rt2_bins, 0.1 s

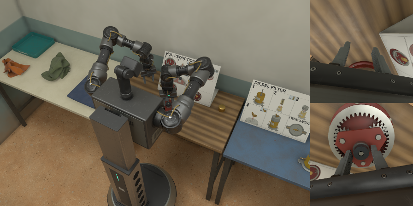R 383 -51 103, 0 0 -100, -65 76 0, 44. L 485 169 131, 0 0 -100, 76 -66 0, 50. Base. Camera -711 -721 1565, 54 39 -75, 52 -85 -6

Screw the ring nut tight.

0 128 128 128 128 128 128 145 128 128 128 128 128 128 138 128 128 128
